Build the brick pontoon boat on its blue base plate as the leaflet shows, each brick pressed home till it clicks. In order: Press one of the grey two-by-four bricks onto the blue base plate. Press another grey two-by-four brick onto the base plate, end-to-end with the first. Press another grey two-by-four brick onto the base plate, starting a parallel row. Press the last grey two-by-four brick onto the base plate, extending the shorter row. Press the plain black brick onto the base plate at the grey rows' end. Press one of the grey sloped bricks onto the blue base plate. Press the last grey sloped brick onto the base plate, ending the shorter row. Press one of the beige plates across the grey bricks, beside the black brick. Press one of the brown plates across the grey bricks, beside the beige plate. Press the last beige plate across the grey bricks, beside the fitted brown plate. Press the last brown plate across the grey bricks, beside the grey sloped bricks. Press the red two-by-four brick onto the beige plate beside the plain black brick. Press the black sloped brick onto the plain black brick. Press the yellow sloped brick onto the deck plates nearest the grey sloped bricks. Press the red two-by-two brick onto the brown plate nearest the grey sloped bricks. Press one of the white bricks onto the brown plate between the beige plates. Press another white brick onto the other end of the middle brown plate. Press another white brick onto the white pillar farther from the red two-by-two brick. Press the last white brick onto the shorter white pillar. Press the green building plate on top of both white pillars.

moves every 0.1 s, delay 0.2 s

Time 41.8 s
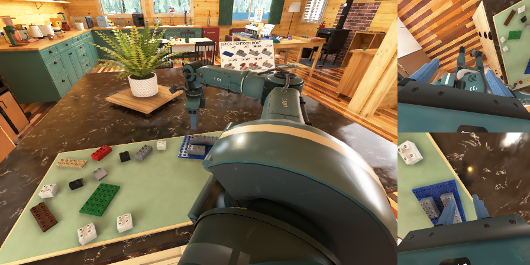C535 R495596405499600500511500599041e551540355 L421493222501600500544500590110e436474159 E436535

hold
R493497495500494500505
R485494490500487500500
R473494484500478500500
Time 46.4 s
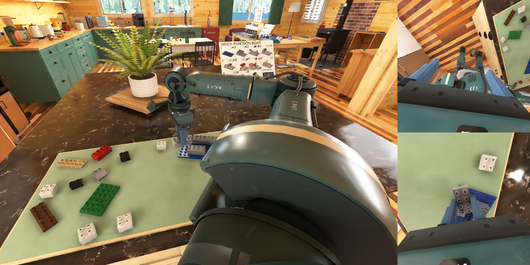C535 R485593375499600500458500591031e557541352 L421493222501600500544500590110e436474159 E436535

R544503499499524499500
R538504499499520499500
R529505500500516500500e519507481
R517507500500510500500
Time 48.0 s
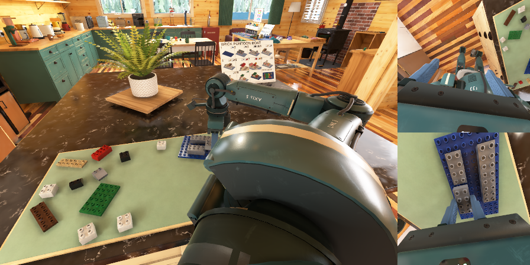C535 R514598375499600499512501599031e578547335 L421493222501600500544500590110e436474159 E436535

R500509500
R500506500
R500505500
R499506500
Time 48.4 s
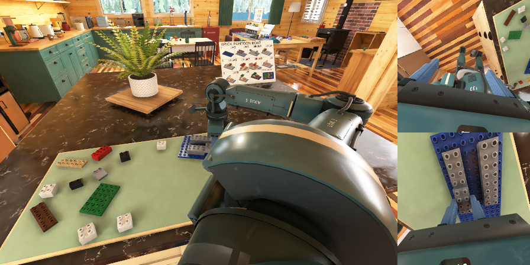C535 R514602375499600499512501599031e578546335 L421493222501600500544500590110e436474159 E436535

hold
R498501501
R499501500500499500500
R500502498
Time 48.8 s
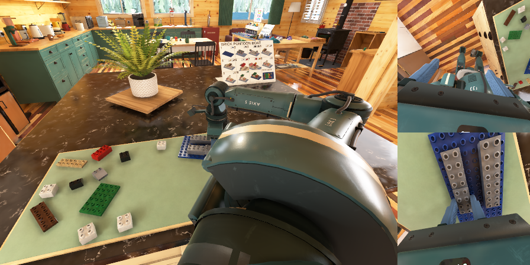C535 R513604375498600499512501599031e578546336 L421493222501600500544500590110e436474159 E436535

R501505499
R501508500
R501512500
R501515500
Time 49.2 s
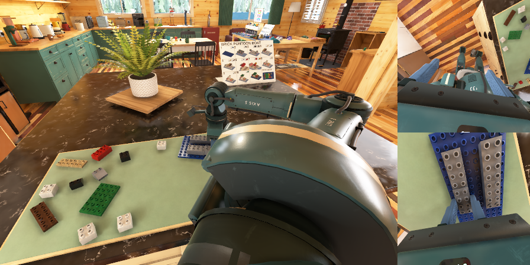C535 R513604375498600500511500599031e578546336 L421493222501600500544500590110e436474159 E436535

hold
R501512500
Re501504499
hold
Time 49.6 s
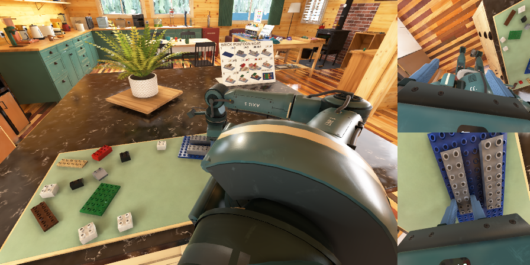C534 R513605376498600500511500599031e578546336 L421493222501600500544500590110e436474159 E436535

hold
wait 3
R501506500
R501502500499500499510
R501501500
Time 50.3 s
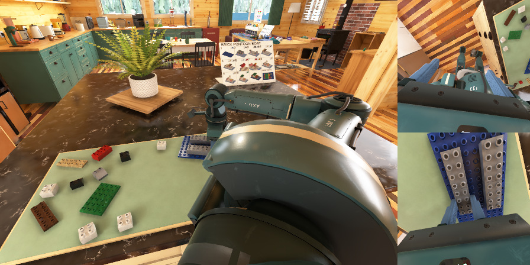C534 R513605376498600500511500599031e578547336 L421493222501600500544500590110e436474159 E436535

hold
hold
R500498500
R500491500
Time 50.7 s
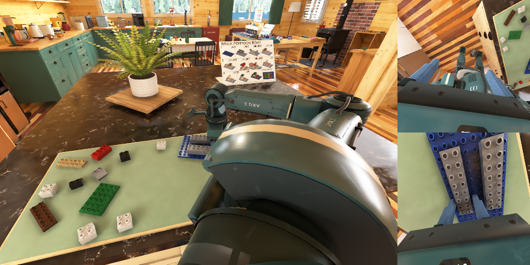C535 R513606375499600500511501599041e578546335 L421493222501600500544500590110e436474159 E436535

R498484500
R490481499500498500500
R479482499500495500505
R466487499500492500500
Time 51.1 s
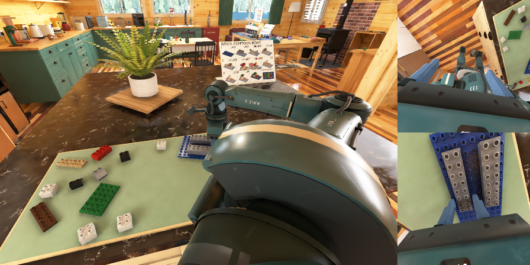C535 R513602375499600500511501599041e578546336 L421493222501600500544500590110e436474159 E436535

R455491498500490500500
R449495496500489500500
R446497496500489500500
R446498496500489500500
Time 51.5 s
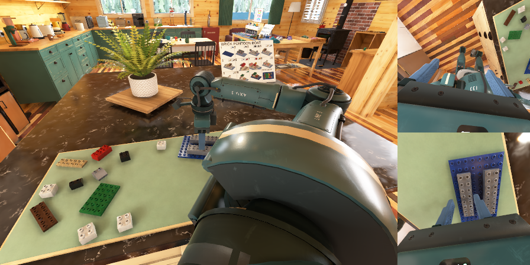C535 R500596374499600500500500600046e569544344 L421493222501600500544500590110e436474159 E436535

R446499497500489501500
R445500497500489501500
R446500497500489500500e451490515
R446501496500489500500e449490511
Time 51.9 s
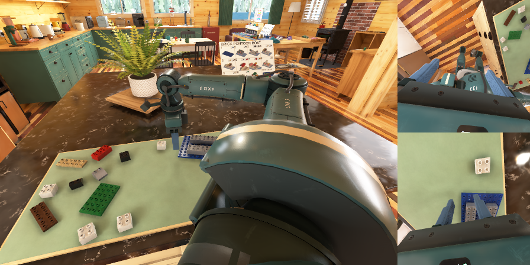C535 R477595372499600500484500599046e551540355 L421493222501600500544500590110e436474159 E436535

R447501496500489501500e451490507
R449502497501490501500
R451502497501490501500
R458504497500491500500
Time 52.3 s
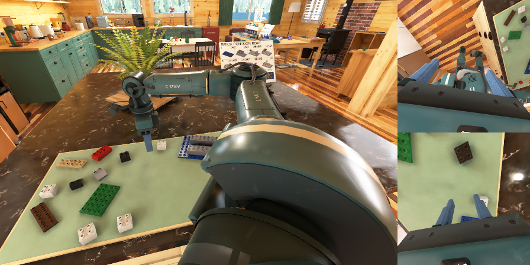C535 R454595371500600499468501595046e529536360 L421493222501600500544500590110e436474159 E436535

R467505498500493500500
R480507499500495500500
R491508499
R497506500
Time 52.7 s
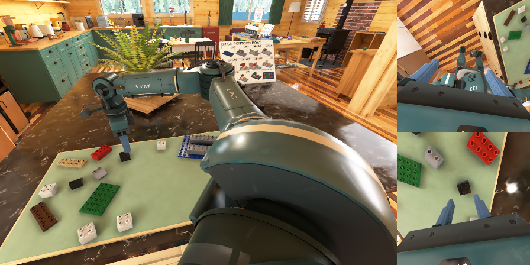C535 R436596369500600500456500590046e510535359 L421492222501600500544500590110e437474159 E436535

R499503500
hold
hold
hold
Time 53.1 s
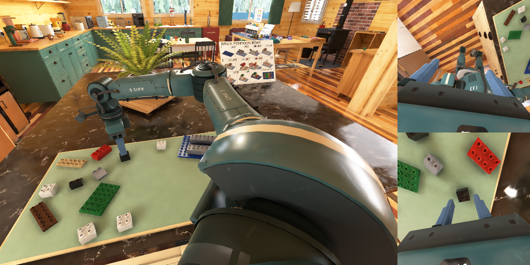C535 R433598369500600500454500589046e508535359 L421492222501600500544500590110e436474159 E436535

R500506500
R500512500
R500514500
R500512500
R500509500
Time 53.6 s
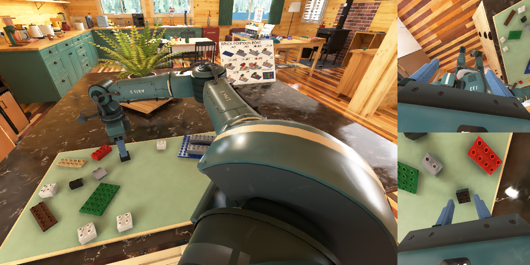C535 R433600369500600500454500589046e507536359 L421492222501600500544500590110e436474159 E436535

R500507500501500500460
R500505500501500500460
R500504500500500500460
R500502500500500501467
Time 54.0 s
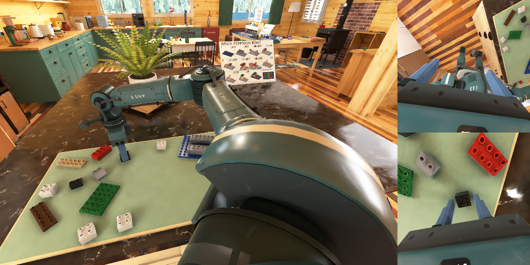C535 R433605369500600500454500589042e507538359 L421492222501600500544500590110e436474159 E436535

hold
hold
hold
hold
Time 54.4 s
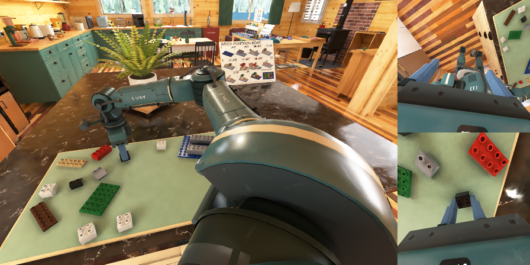C535 R433605369499600501454499589031e507538359 L421492222501600500544500590110e436474159 E436535

R501494501499501500500
R503486501499503500500
R512477504500507500500
R522474507500510500500
R534478511500512500500
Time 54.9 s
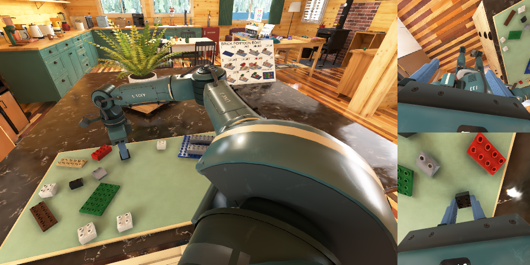C535 R434602369499600500456500590031e508537359 L421492222501600500544500590110e437474159 E436535

R543485514500513499500
R548491515500514499500
R549495515499514500500
R549499515500514500500
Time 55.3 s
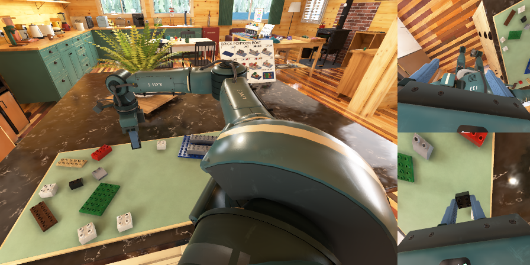C535 R445594373499600500469499595031e522535360 L421492222501600500544500590110e436474159 E436535

R549501515500514499500
R547502514500514499500
R544502514500513500500
R537504512500511500500
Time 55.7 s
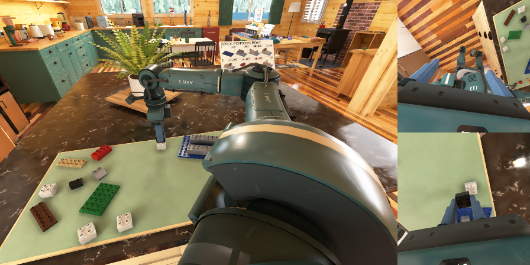C535 R468593380499600500493500600031e541538358 L421492222501600500544500590110e436474159 E436535

R529506509500508500500
R517508505500505500500
R508508503
R502506501500501499500
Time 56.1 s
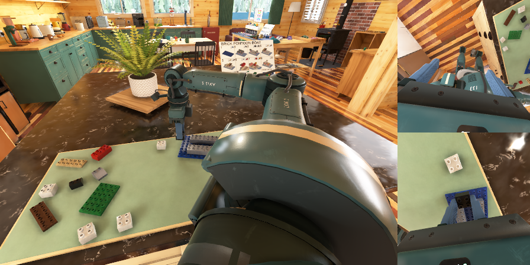C535 R484595386498600500509500600031e553540354 L421492222501600500544500590110e436474159 E436535

hold
hold
hold
R500500500
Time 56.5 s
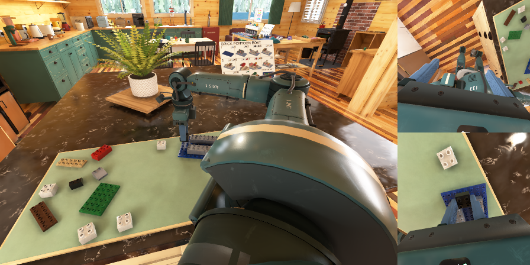C535 R486597386499600500512500599031e554540353 L421492222501600500544500590110e436474159 E436535

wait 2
R500503500
R499506500
R500509500
R500510500
R500508500
